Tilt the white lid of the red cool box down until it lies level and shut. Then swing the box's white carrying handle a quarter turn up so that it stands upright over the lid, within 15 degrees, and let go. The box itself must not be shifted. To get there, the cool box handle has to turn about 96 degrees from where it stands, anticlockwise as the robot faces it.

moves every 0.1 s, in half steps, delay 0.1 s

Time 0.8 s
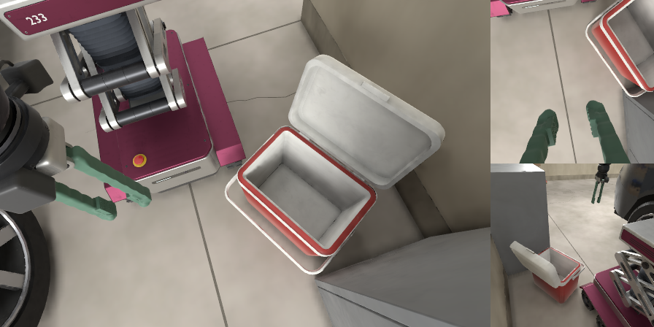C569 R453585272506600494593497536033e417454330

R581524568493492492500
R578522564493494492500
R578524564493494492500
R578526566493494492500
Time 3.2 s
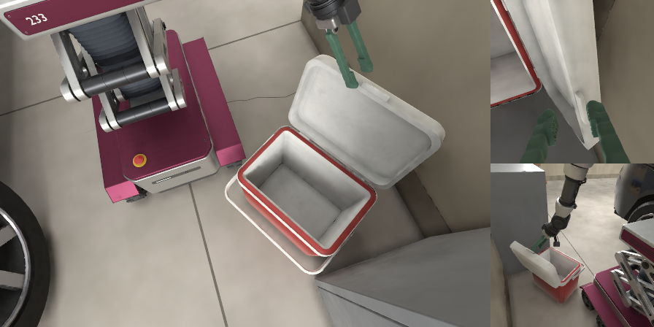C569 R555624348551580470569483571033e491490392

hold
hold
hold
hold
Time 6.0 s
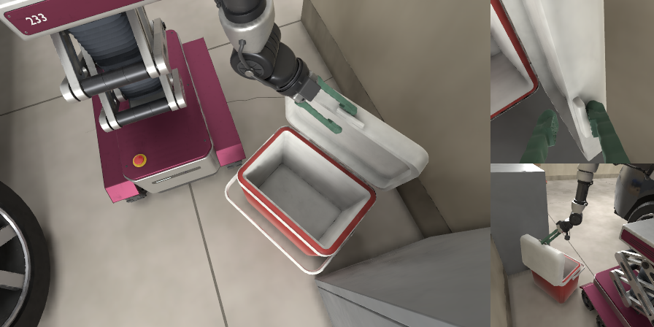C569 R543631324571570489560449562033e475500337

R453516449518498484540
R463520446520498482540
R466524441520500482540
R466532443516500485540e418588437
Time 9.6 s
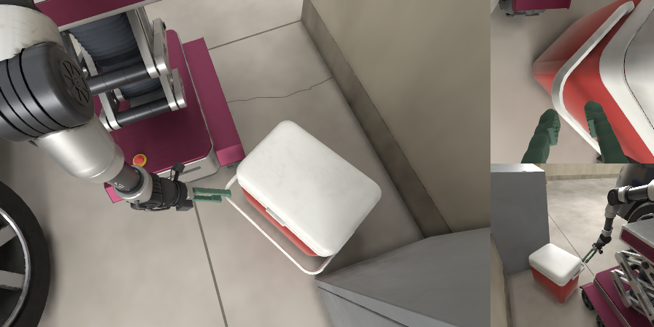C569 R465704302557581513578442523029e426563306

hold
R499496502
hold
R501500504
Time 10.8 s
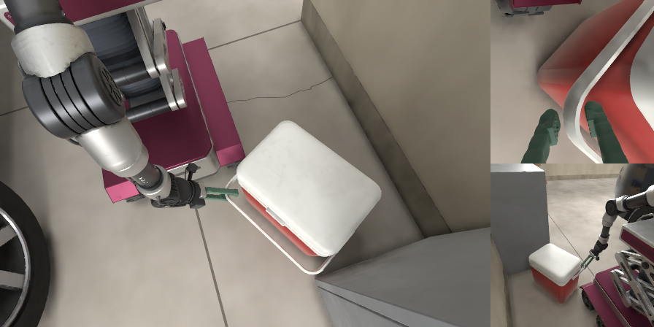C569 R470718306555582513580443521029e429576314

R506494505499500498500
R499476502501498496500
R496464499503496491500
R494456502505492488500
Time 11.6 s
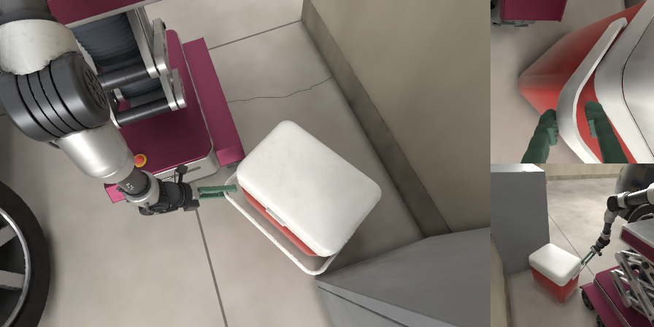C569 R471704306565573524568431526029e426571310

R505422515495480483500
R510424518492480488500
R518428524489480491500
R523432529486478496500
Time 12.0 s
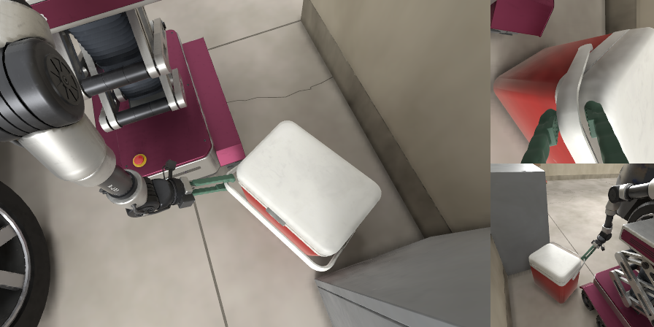C569 R472688309568567531555426539029e425559305

R529436535486478502500
R535442540486480508500
R537454541485484519500
R534464538483488528500
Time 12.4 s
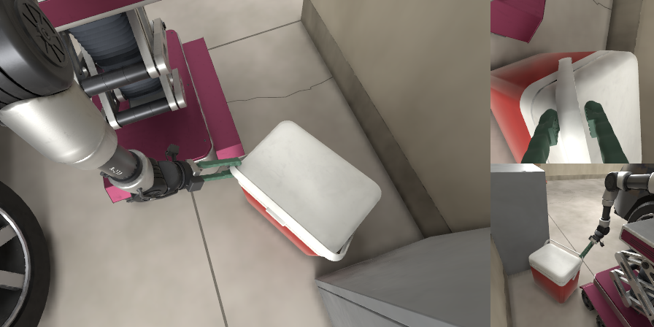C569 R479675317560573533551434555029e434542303

R531474534484492532500
R526480532484494532500
R527484534483496532500
R525486536483498532500
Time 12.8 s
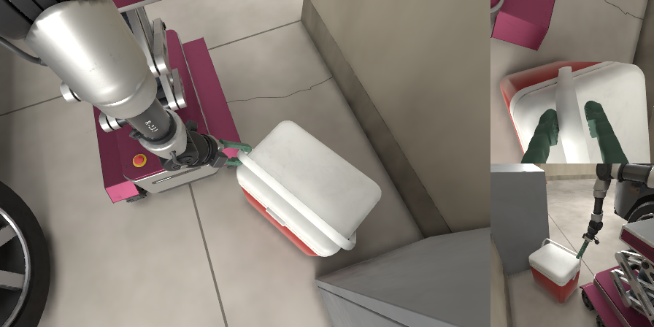C569 R485670323539588526561454565029e452525312

R524488539483498532500e588472576
R523490541482498530500e582484580
R523490543483496528500e578492585
R522492539486496523500e566500582
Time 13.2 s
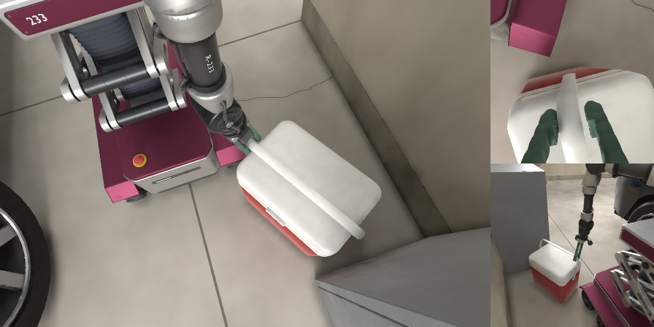C569 R492667331517598514568478570029e471516329

R522494533489496514500
R517496528493494506500
R511498524496492501500
R507498517
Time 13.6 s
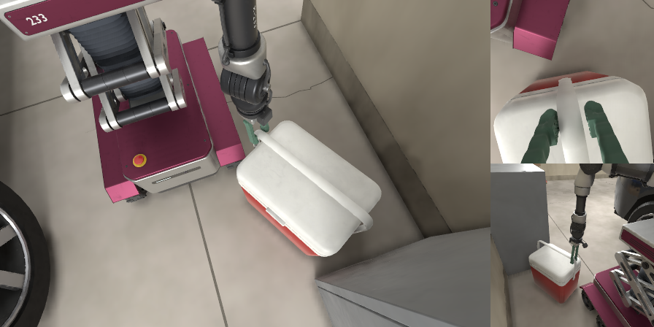C569 R497666337507599508566490575029e482513344

R501500510499498498500
R498500507
hold
hold
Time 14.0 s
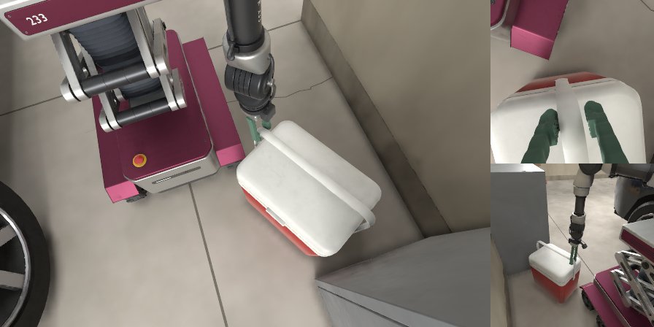C569 R498666338507599508564490576029e484513346

R495500504500500500513
hold
hold
hold
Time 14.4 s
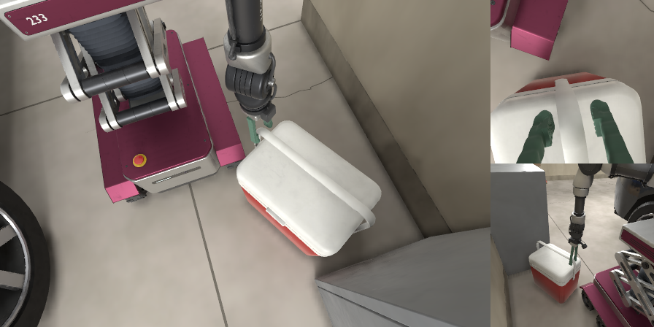C569 R498666338507599508564490576042e484513347

R495494504499500498540
R492474502499500498540
R491450498499500498540
R494428495
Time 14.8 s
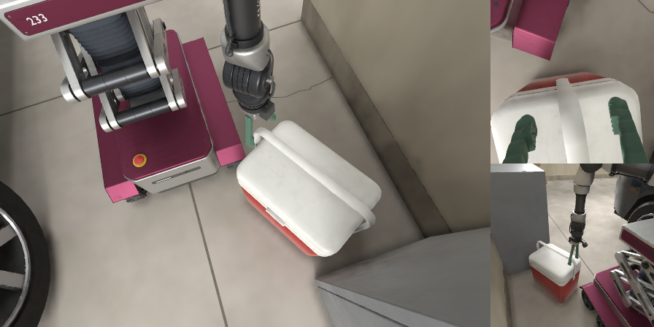C569 R498662337507599508564490576088e484511346

R493412496
R493406496
R493410496e500442542
R493426498e497456532
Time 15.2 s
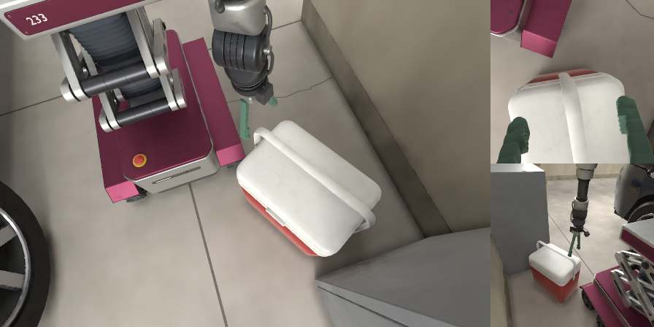C569 R497643336508599507564489576096e482494353

R495446497
R496472499
hold
hold
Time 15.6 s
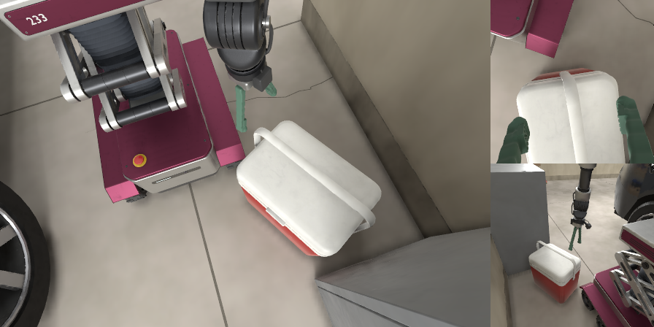C569 R496633335508599508564489576096e481484359

hold
hold
hold
hold
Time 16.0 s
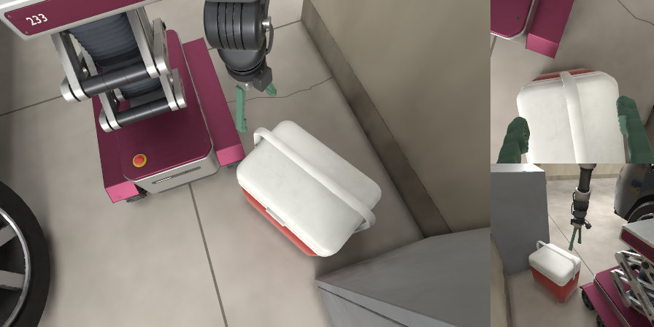C569 R496633335507599508564489576096e481484359

hold
hold
hold
hold
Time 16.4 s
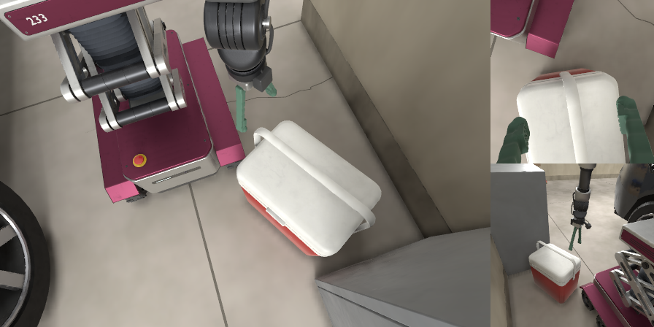C569 R496633335507599508564489576096e481484359

done
